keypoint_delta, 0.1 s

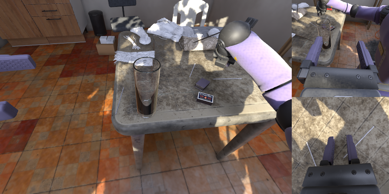R 292 263 408, 43 75 51, 76 1 -65, 23. L -152 95 105, 96 7 28, 27 6 -96, 68. Camera 321, 0 75 66, 100 0 0

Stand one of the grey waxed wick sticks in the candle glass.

R483498510522502485513502476 L500500500
